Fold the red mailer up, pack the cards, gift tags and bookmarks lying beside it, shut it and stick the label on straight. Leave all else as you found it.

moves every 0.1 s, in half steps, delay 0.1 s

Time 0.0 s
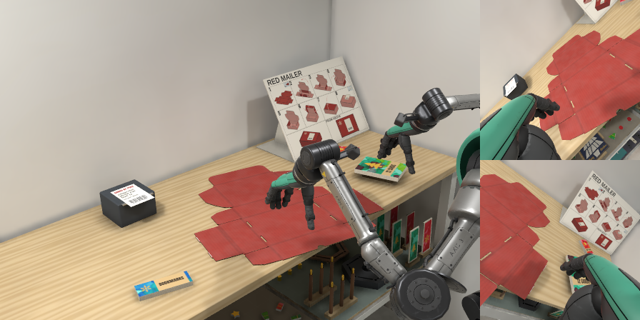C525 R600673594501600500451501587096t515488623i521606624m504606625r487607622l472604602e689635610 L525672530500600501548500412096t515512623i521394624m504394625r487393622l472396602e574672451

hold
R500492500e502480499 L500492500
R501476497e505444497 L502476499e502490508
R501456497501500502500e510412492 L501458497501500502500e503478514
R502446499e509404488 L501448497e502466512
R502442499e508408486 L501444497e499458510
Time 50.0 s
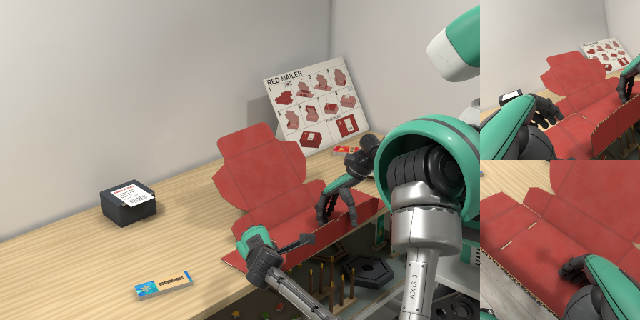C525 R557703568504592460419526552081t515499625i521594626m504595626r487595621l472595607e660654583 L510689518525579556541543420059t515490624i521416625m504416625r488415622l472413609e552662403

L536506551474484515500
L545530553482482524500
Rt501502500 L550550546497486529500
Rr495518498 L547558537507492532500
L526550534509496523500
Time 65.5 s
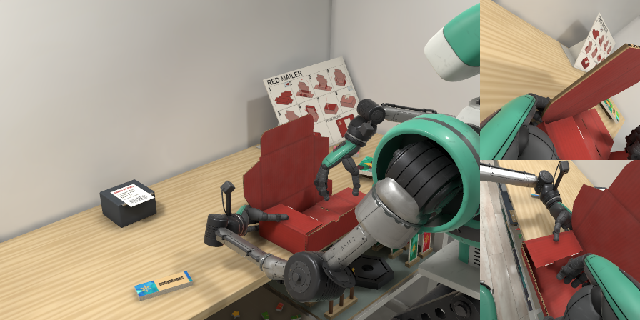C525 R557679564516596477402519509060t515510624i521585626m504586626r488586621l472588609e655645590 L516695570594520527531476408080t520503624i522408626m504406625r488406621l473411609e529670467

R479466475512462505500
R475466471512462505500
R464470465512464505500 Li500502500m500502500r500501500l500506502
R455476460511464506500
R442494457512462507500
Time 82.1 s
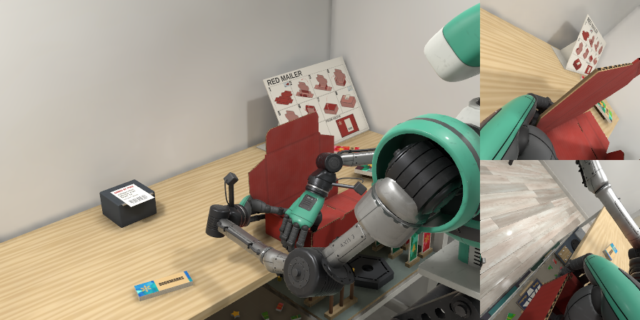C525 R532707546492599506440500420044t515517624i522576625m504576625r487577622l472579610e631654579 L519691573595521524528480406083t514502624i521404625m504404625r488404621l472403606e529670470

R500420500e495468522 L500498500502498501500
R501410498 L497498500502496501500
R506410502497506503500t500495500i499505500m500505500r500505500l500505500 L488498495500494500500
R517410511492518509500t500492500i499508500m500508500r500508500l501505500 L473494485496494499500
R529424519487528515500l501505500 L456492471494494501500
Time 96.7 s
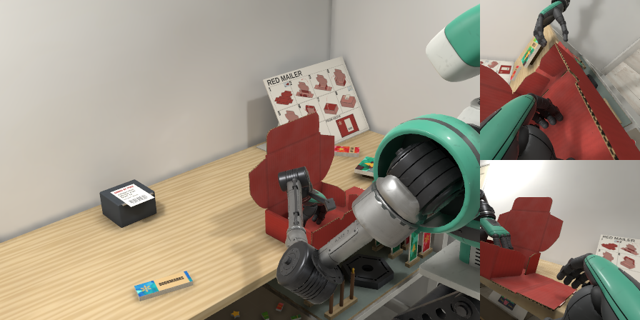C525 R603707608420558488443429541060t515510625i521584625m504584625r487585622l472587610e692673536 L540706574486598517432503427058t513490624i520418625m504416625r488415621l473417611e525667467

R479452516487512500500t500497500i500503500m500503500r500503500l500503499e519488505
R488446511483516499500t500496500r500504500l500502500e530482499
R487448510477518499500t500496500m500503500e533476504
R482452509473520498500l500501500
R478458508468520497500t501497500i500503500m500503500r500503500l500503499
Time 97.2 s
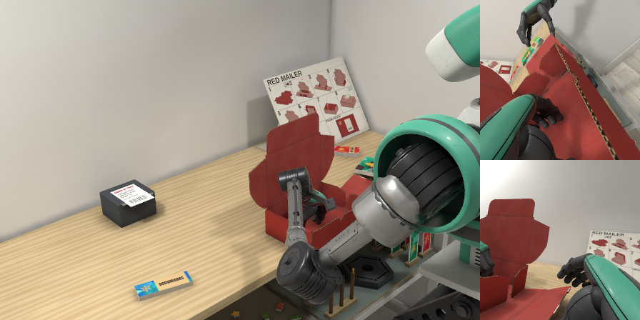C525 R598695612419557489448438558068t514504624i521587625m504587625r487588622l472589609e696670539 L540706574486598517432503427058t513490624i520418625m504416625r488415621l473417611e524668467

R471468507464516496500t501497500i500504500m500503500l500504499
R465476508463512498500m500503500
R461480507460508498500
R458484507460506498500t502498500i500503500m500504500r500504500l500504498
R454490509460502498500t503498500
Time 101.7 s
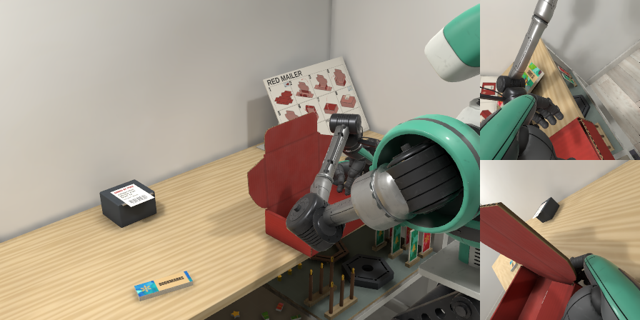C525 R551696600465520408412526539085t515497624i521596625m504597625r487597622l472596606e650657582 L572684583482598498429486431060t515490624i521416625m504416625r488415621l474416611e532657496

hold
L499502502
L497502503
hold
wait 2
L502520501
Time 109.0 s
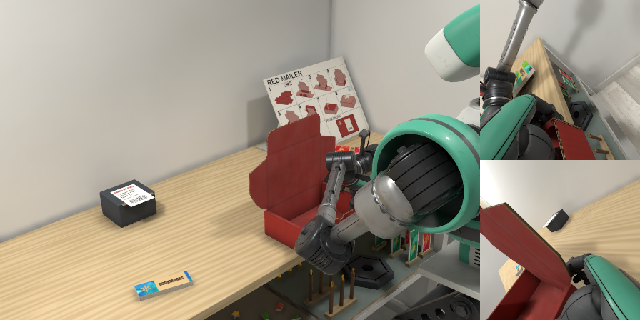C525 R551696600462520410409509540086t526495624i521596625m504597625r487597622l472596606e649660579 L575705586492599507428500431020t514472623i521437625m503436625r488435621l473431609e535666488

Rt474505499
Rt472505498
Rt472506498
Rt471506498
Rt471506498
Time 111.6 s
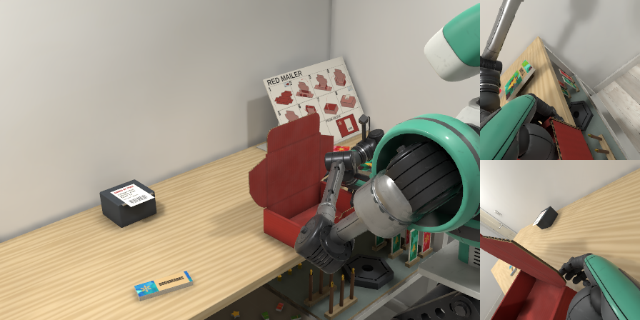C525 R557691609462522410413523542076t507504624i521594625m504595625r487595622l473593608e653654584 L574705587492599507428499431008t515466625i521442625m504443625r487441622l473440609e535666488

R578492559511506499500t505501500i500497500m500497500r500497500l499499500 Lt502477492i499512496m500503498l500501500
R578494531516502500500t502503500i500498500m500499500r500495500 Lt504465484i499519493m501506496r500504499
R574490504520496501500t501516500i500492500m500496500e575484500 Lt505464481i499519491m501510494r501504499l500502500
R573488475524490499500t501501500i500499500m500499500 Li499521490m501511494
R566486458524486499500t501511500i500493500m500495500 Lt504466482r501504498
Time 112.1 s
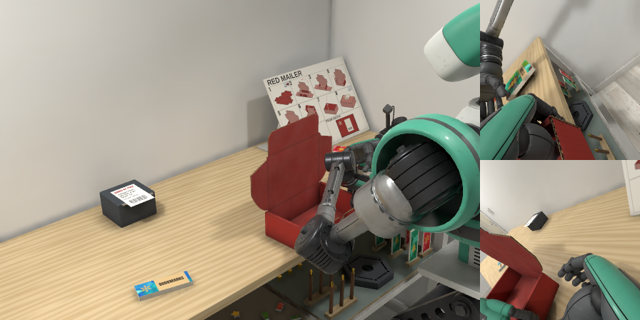C525 R577689619461534415414518547066t515509625i521589625m504592625r487590622l473588609e665650586 L575706586493599507428500431003t516462624i524444625m504443625r488443621l473442609e535666488

R541490466516490500500t500494500i500501500m500498500 Ll500502500
R514496486
hold
Li501522490r500501500l500502499
R500500500
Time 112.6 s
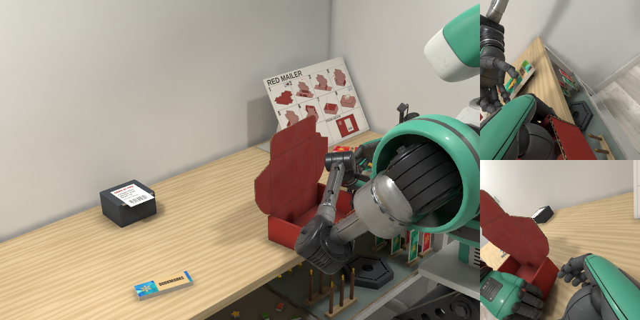C525 R584688614465542416411514544069t515505625i521589625m504589625r487590622l473588609e678647584 L575706586493599507428500431003t515462624i518443625m504444625r488444620l473444609e535666488

hold
L503498497
L503498497
R502500501
hold
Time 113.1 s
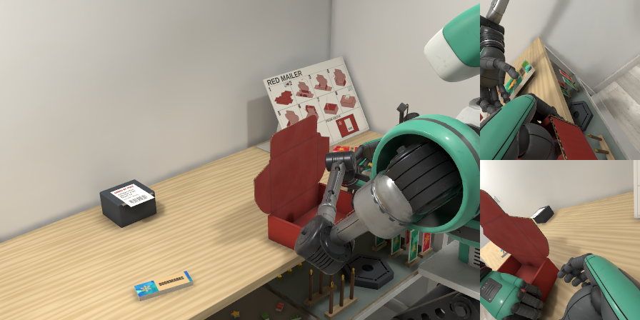C525 R584688614466542416411514544069t515505625i521589625m504589625r487590622l473588609e678647584 L575705586492599507428500431003t516462624i522443626m504444625r488444621l473445608e535666488

hold
L501498498
R495496496506500502500
R489488491518500512500
R486482489527500520500 Lt502466482m500510495r500502499l501500500
R483482489532500521500
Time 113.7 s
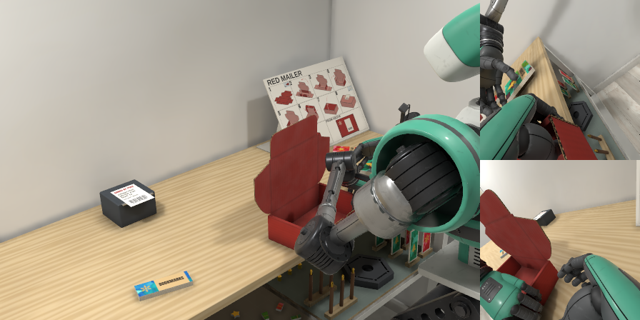C525 R583686613463547420411505544069t515505625i521589625m504589625r487590622l473588609e679647583 L575705586493599507428500431003t516462624i522443626m504444625r488444621l473445608e535666488

R483482489532500521500 L492498506500502500500
R486480489533500522500 L479498522500504500500
R487480487535498521500 L466498534500506500500
R489480488533498520500e519498490 L462500539500508500500
R490478490533498520500 L462500539500508500500
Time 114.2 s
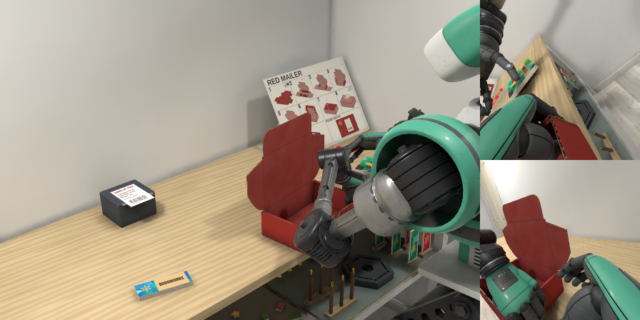C525 R579682611453561436412475541069t515505625i521589625m504589625r487590622l473588609e685648580 L570705591493599507426500433003t516462624i522443626m504444625r488444620l473445608e535664491

R493476489534498518500 L464498540502508501500
R497476487536498517500 L462498539502508501500
R501474486534496515500 L462498539500508500500
R507474485535494514500 L462498539500508500500
R513474487537494512500 L462498539500508500500e508452543
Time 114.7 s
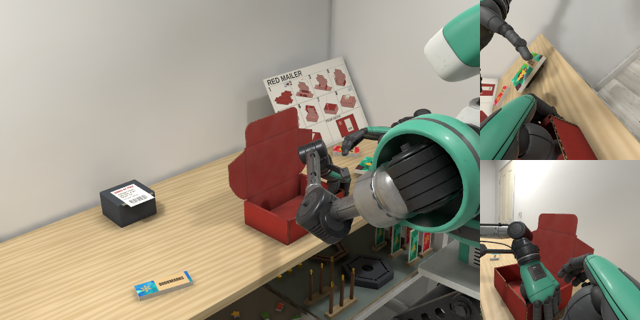C525 R578676608444569455417451527069t515505625i521589625m504589625r487590622l473588609e690647577 L560705601494600508421500439003t516462624i522443626m504444625r488444620l473445608e537657501

R520472488536494509500 L472498531502506501500t501480492i498513495m501505498r500501500e503456537
R530472486537492505500 L483498517t500498500i500501500m500501500r500500501
R541470488537490499500e545452490 Lt500501500i500499500m500499500r500499500l500499500
R553470489535490492500 Lt500501500i501499500m500498500r500498500l500498500
R562470491533492486500 Lt500501499i500498499m500498499r500497499l500497500
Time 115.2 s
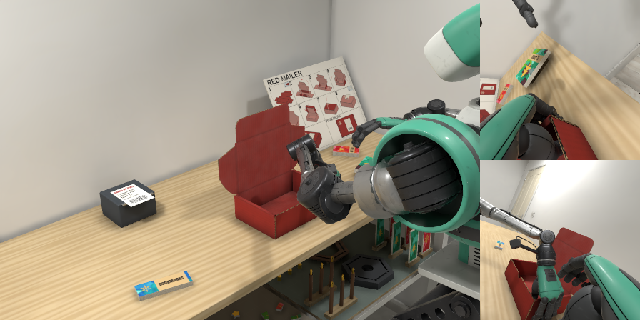C525 R585669607442578476419441503069t515505625i521589625m504589625r487590622l473588609e700641573 L555705606493599508419499441007t516464625i522442626m504443625r488444621l474445608e539649508

R563474493528492479500e542434483 Lt500502499i500498499m500497499r500497500l500496500
R561478496521494471500e531466479 Lt500508499i500492499m500492500r500492500l500492500
R558480502517498464500 Lt499514500i500487500m500487501r500489501l498485501
R553482508513504462500 L500484500t499516501i500485501m500485501r500484501l499486501
R544486510509508461500 L500456500l500487501e476480498
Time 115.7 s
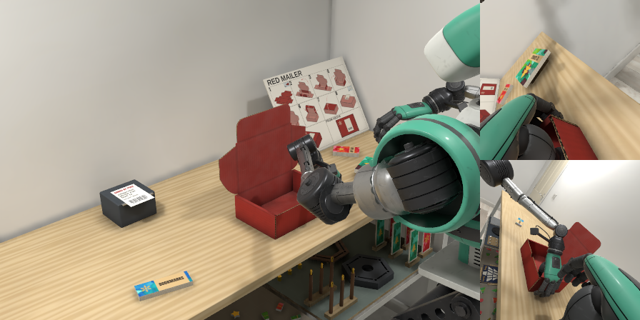C525 R602664607463593493408462488069t515505625i521589625m504589625r487590622l473588609e709628569 L555705606493599508419499441028t515474624i522431625m504432625r488433621l473432609e538649508

R532490511506508468500 L500432500i499495500l500492500e462464499
L498422499e464462499
R506498502499502494500 L500422500e476470501
L500424500e482472503
L503424490500498497500t500503500i500497500m500496500r500496500l500496500
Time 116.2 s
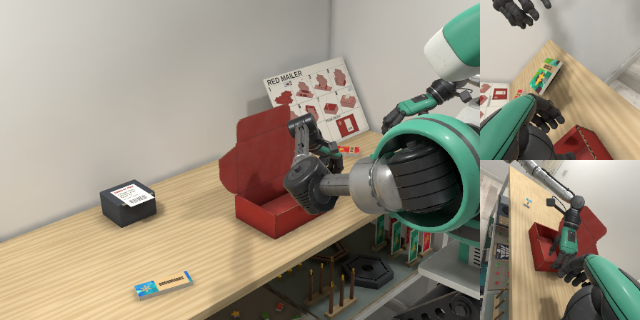C525 R608662609480598498403479491069t515505625i521589625m504589625r487590622l473588609e710625569 L555688606493599509419499441044t515483625i521424625m504424625r488424622l472421609e531642507

L507420464499490494500t500509500i500491500m500491500r500490500l500491500
L499430439501484493500t500512500i500488500m500487500r500487500l501490500
L474454421501482493500i500490500
L451474415499484492500m500495500
L439488413499484492500l499498499
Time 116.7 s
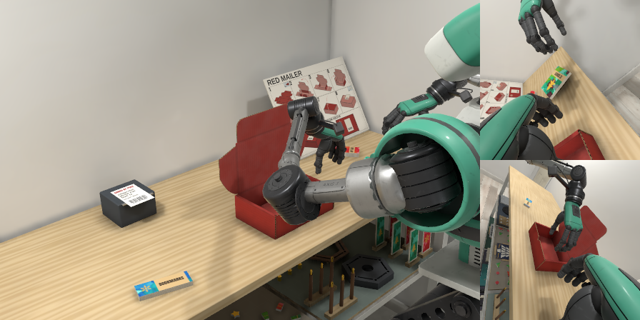C525 R608662609480598498403479491069t515505625i521589625m504589625r487590622l473588609e710625569 L553671593497600509426504433068t515494625i521412625m504411625r488411622l473411609e520642497

L435494415499482492500
L435496415499482492500
L435496415499482492500l500499500e461504400
L437494416501482493500e466496397
L437494416501482493500
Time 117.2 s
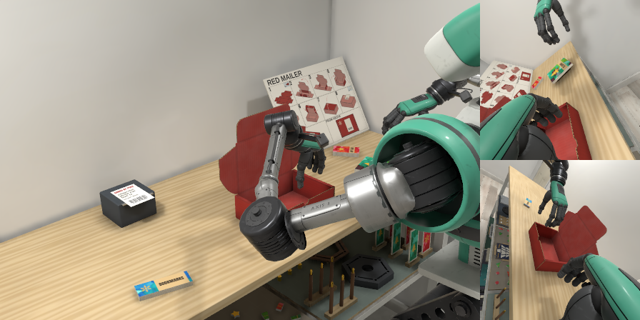C525 R608662609480598498403479491069t515505625i521589625m504589625r487590622l473588609e710625569 L537669571502599510438510422070t515495625i521411625m504411625r488410622l472408608e508646472

L437492416502482491500
L435492415501480493500
L437490414502480494500
L438490415502482494500
L440490416502482494500
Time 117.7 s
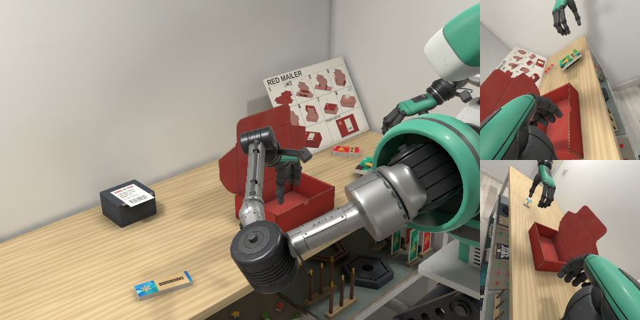C525 R608662609480598498403479491069t515505625i521589625m504589625r487590622l473588609e710625569 L521667549506599514453515413070t515495625i521411625m504411625r488410622l472409608e504642444

L440490416501484496500
L440490416503484497500
L440488416501484498500
L440488416501486498500
L441490417501488498500
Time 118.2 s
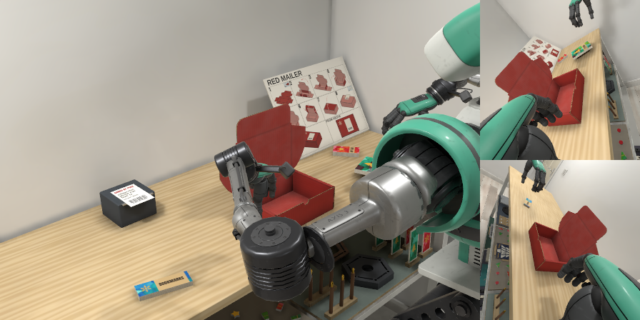C525 R608662609480598498403479491069t515505625i521589625m504589625r487590622l473588609e710625569 L505664527507598518468519407070t515495625i521411625m504411625r488410622l472409608e507624417

L438490418503488500500e537368455
L447490433502488501500
L471492463
hold
hold
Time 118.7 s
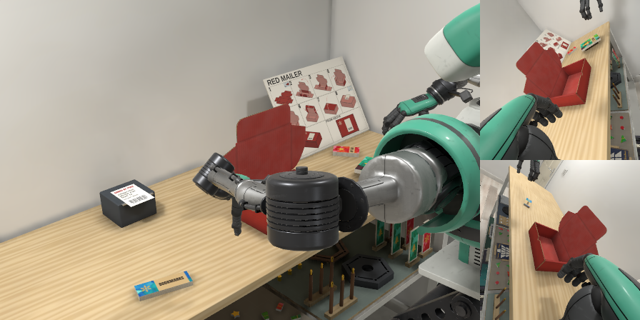C525 R608662609480598498403479491069t515505625i521589625m504589625r487590622l473588609e710625569 L494662512505598520475521405070t515495625i521411625m504411625r488410622l472409608e515597406

hold
L500500500500500500500
hold
B505494507
B514482520
B524469533
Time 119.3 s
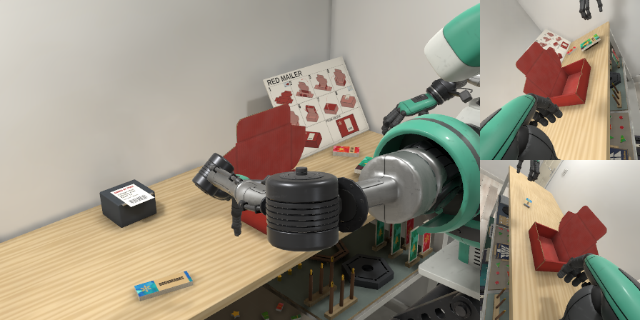C525 R608662609480598498403480490069t515505625i521589625m504589625r487590622l473588609e710625571 L494662511505598520476521405070t515495625i521411625m504411625r488410622l472409608e515598406

B530461541
B533459544
B530463541
B522472532
L496502487 B511484518
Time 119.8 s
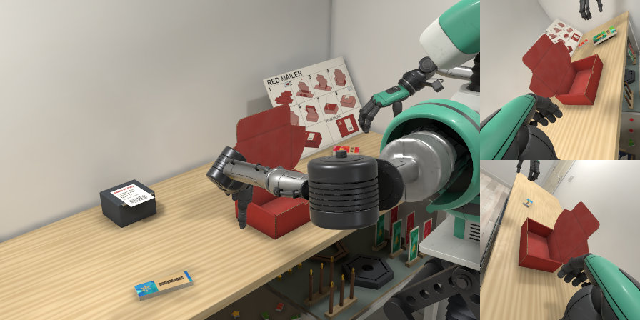C525 R594663632480598495405479477069t515505625i521589625m504589625r487590622l473588609e701625606 L495662520502598520489520403070t515495625i521411625m504411625r488410622l472409608e531598416

hold
hold
hold
hold
hold
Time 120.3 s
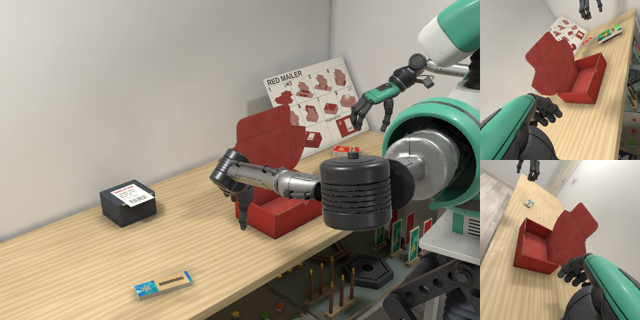C525 R591662633480598495406480474069t515505625i521589625m504589625r487590622l473588609e698625613 L495662518501598521492521402070t515495625i521411625m504411625r488410622l472409608e534598418

hold
hold
hold
hold
hold
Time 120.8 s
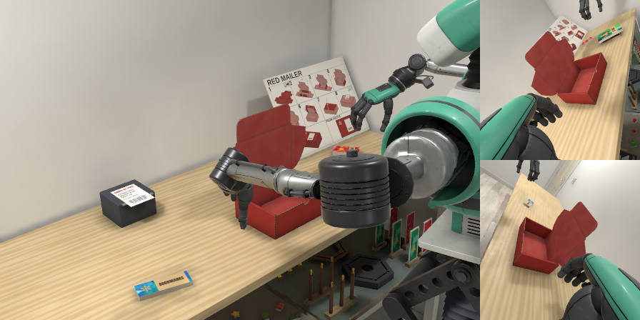C525 R591662634480598495406479474069t515505625i521589625m504589625r487590622l473588609e698625613 L495662519501598521492521402070t515495625i521411625m504411625r488410622l472409608e534598418

Rt500499500i500501500
Rt500492500i500509498m500504500r500501500
Rt497479496i500523492m500517496r500510498l499506498
Rt500467488i500531488m500531490r500521495l498517493
Rt500469484i500529485m500531487r500533488l497530482
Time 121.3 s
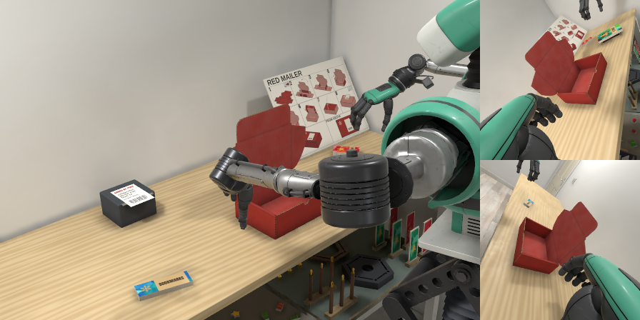C525 R591662634480598495406479474085t514496624i521598623m504595625r487592621l473589609e698625613 L495662519501598520492521402070t515495625i521411625m504411625r488410622l472409608e534598418

Rt499479486i500520488r500531485l498529479
Rt500491491m500513491l499519484
Rt501496496
Rl499505494
R506502500504498502500t501503503i500496504m500496504r500495504l501496504
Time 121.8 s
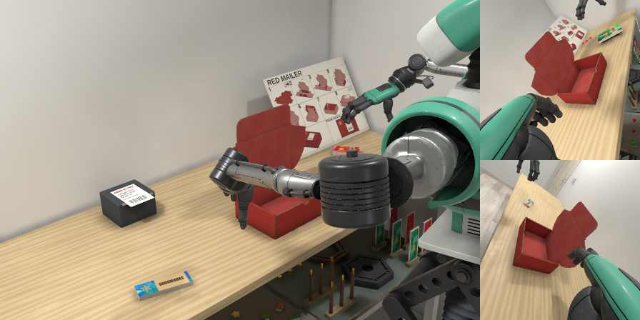C525 R591662634480598495406480474096t514464607i521630607m504629609r487630605l470622587e698625613 L495662519501598520492521402070t515495625i521411625m504411625r488410622l472409608e534598418

R518508503512490505500t500505504i500495504
R531514505521480509500t500504504i500494505r500495504l501496505
R538516507525476511500t500504503i500494504m500495504r500496504
R539518509525476511500t500503502
R540524510525476511500t500503502
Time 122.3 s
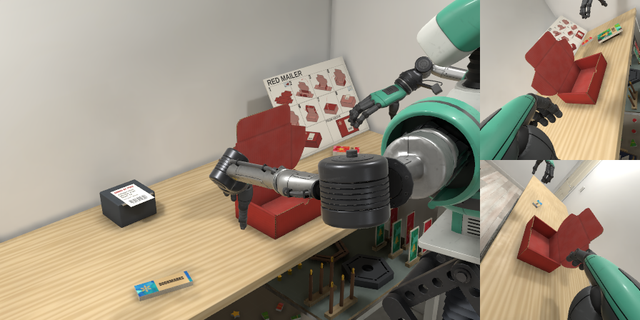C525 R596664636474597504411478461096t515468611i521623612m504624613r487624610l471619591e701632608 L495662519501598520492521402070t515495625i521411625m504411625r488410622l472409608e534598418

R541528515525476508500i500501500m501500500
R541534520524474506500t500504502i500498501m500498500
R540540526522472505500t500501501i500500501m500500501
R540550534521472500500t500502501i500498501m500498501e500502497
R532560541520470499500t500508504i500495502m500497501e495492512
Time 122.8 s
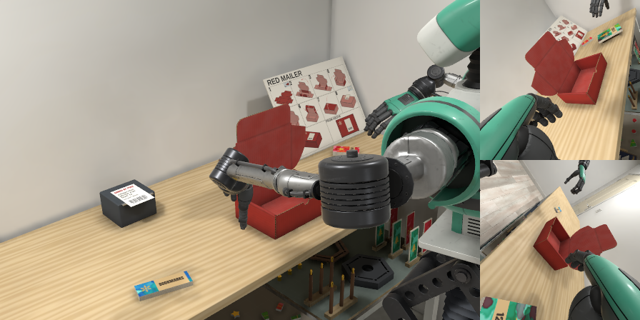C525 R606672641464592517424482437096t515473614i521620614m504621615r487622612l471618592e704641600 L495662519501598521492521402070t515495625i521411625m504411625r488410622l472409608e534598418

R518568543520470499500t500499499i501500500m500500499
R501568538520470502500m500502500
R488558526521472506500t500495498i500503499
R482544516519476507500t501498499m500501500
R488524505512488505500
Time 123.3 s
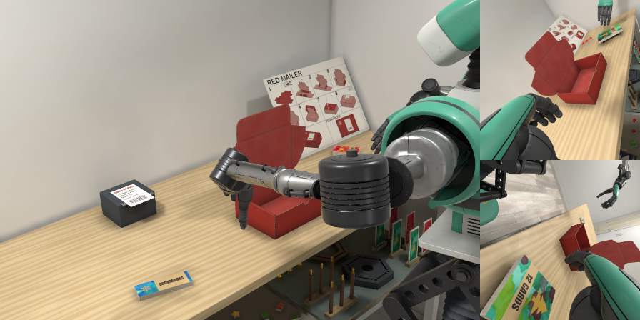C525 R609689650456587523444494417096t514473614i521620615m504622616r487622612l471618592e700640605 L495662519501598520492520402070t515495625i521411625m504411625r488410622l472409608e534597418

hold
hold
R500498500
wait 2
R498500501
hold
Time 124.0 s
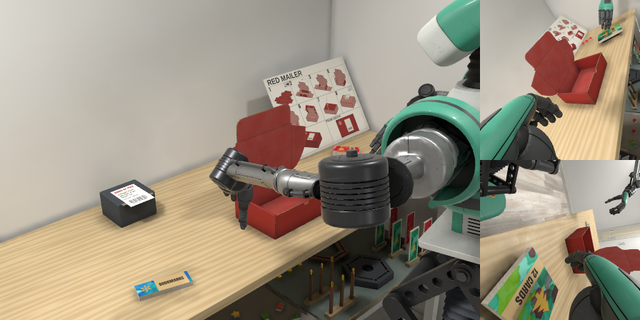C525 R607692651453585525449497414096t515473614i521621615m504622616r487622612l471618592e699641606 L495662519501598520492521402070t515495625i521411625m504411625r488410622l472409608e534597418

R498498501
hold
hold
R500530497e497502503
R500556497t500503502i500497502m500497502r500496503l500497503e494508502
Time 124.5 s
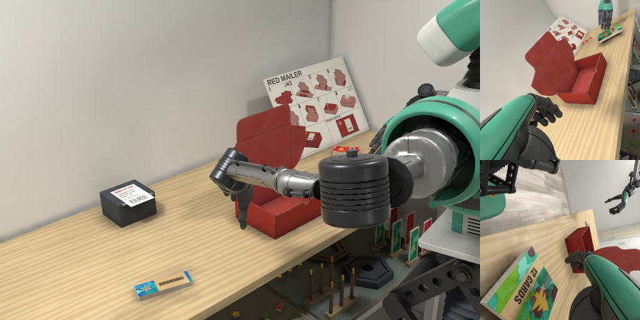C525 R607692651453585525449497414096t515473614i521621615m504622616r487622612l471618592e698641606 L495662519501598520492521402070t515495625i521411625m504411625r488410622l472409608e534597418

R500552497t500505504i500495504m500495504r500494504l501495504
R500528500t500505503
R500516500i500496503m500496503l500498502
R500514500i500498501m500498501
R500510500t500502500i500497501m500498500
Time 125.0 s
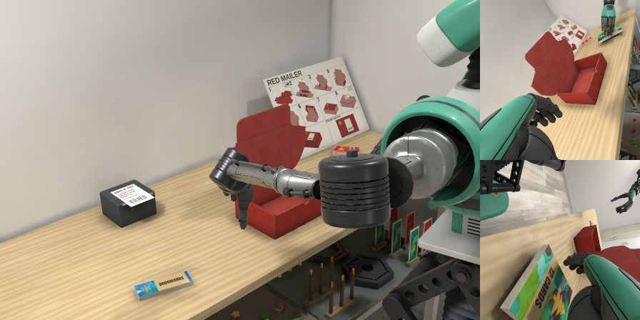C525 R607702651453585525449497414096t515478617i521616619m504617620r487617616l472613596e697643606 L495662519501598520492521402070t515495625i521411625m504411625r488410622l472409608e534598418

Rt500498499i501500500m500499500
Rt500500501
Rt500501501i500498501m500498501r500497502l500497502
Rt500508505i500492505m500493505r500491505l500492506
Rt500511505i499488506m500489505r500488505l500490507
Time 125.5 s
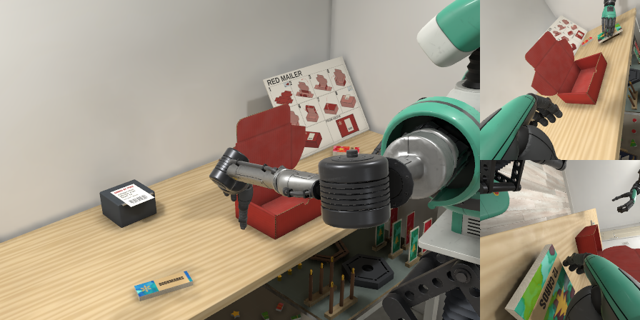C525 R607703651453585525449497414096t515478618i522614619m504614620r487616616l472612597e697643606 L495662519501598520492521402070t515495625i521411625m504411625r488410622l472409608e534598418

Rt500511505i500487505m500489504r500488503l500491506
Rt500509503i500497501m500495501r500494501l500495503
Rt500515504i500494502m500500499
Rt501531505i500487504m500497500
Rt502543503i500479505m500493501
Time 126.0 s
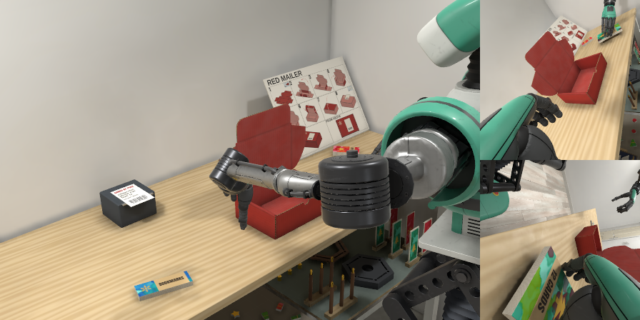C525 R607703651453585525449497414096t514486622i521606624m504603625r487603621l472601604e697643606 L495662519501598521492521402070t515495625i521411625m504411625r488410622l472409608e534598418

Rt502541503
Rt503543503i499471505m500490501r500496500l501498501
R499500498t503541503i499471505r500494500l501496502
R499490498t504541503i500472504
R500478500t504545503i500474504
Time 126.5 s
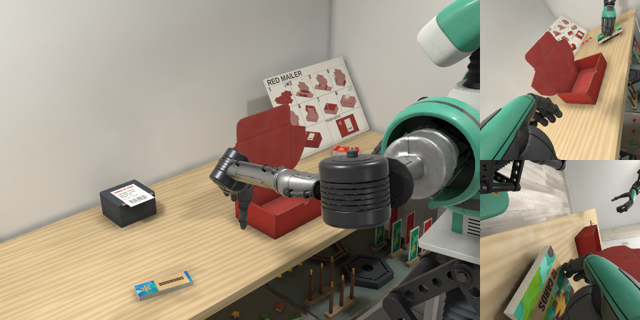C525 R607702651453585525449497414096t513489623i520605624m504600626r487599621l472599605e697643606 L495662519501598521492521402070t515495625i521411625m504411625r488410622l472409608e534598418

R501460502t504522498i500490499m500496500r500497500l500498501
R500438503t501508496i500493498m500489499r500502500l500501499
R500428500t499481498i501502497r500485500l500486503e510476505
R500432497t499473499i501510498m500498499r500491500l500492503
R500458497t499470500i501516499m500509500r500498500l499500500
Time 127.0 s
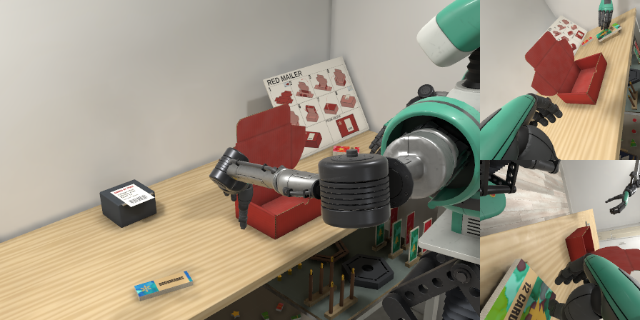C525 R607690651453585525449497414033t516531624i520575627m504583625r487595622l473594607e699640606 L495662519501598520492520402070t515495625i521411625m504411625r488410622l472409608e534598418

Rt499477500i500518500m500515500r500511500l500509497
Rt500485500i500513500m500513500r500511500l500509497
Rm500507500l500506497
hold
R498510501497498497500t500494499i500505499m500506500r500507500l500505497
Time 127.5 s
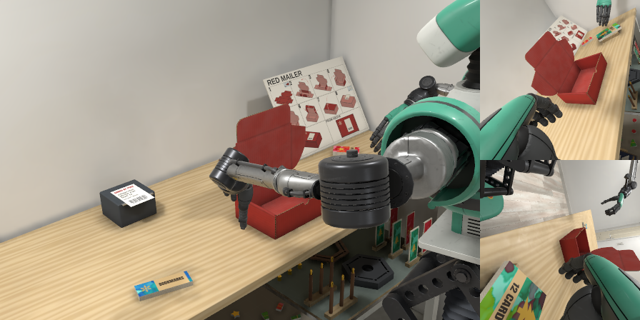C525 R607685651453585525449497414087t515496625i521598626m504598625r487598622l472597606e700638606 L495662519501598520492521402070t515495625i521411625m504411625r488410622l472409608e534598418

R496526501492496494500t500489497i500510497m500511499r500510499l499510494
R494538505489496491500t500484494i500515494m500516495r500516495l499516490
R494542505489494491500t500484492i500514492m500516492r500516492l499518488
R495532507491494489500t499487492i500513491m500511492r500510494
R498516510494494487500t500493495m500508495r500508495
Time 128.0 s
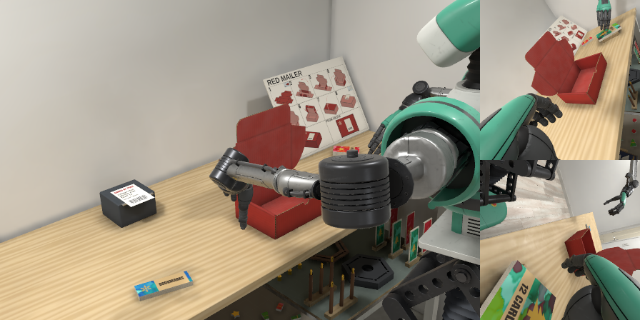C525 R606692651457589518451494413096t515480619i521613620m504614621r487614617l473609599e696636612 L495662519501598520492521402070t515495625i521411625m504411625r488410622l472409608e534598418

R499506514496494485500t498497497i500505497l499504496
R499504514496492485500t500499499m500502499l499503497e470500523
R500502513496494485500e471504519
R503496510496496485500
R505490509494496484500
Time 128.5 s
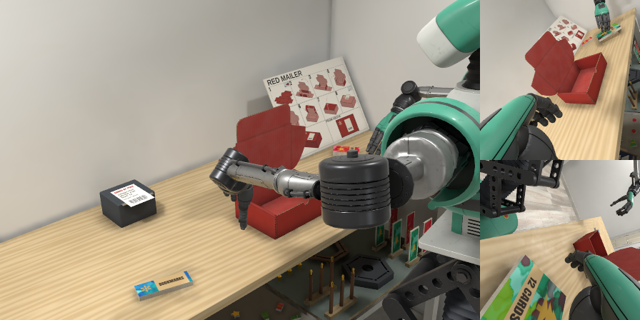C525 R606695654468594511456496410096t514473614i521621614m504621616r487622612l472615594e688635618 L495662519501598520492520402070t515495625i521411625m504411625r488410622l472409608e534598418

R505490509496496483500
R506488510496496483500
R508488509494498484500
R509486508494498484500
R509486508494498484500
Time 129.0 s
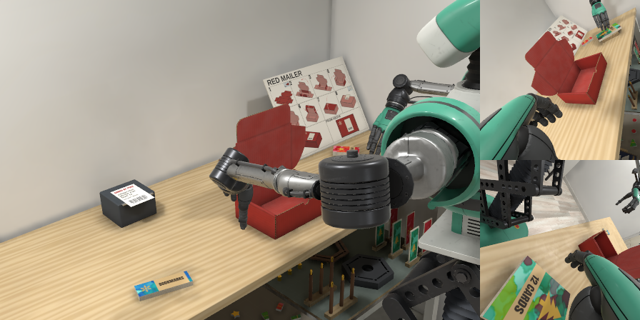C525 R608693656482598506459498409096t515473614i521621614m504621616r487622612l472616594e682637620 L495662519501598520492521402070t515495625i521411625m504411625r488410622l472409608e534598418

R507488505495500488500
hold
hold
hold
hold
hold
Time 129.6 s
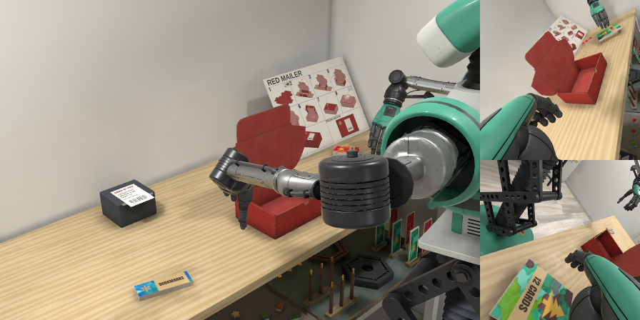C525 R609691657490599503459498409096t515473614i521621614m504621616r487622612l472616594e678638622 L495662519501598520492521402070t515495625i521411625m504411625r488410622l472409608e534598418

hold
R502500499
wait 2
R498534501
R497566503t500503502i500497502m500497502r500496503l500497502
R497562503t500505504i500495504m500495504r500494504l500496503
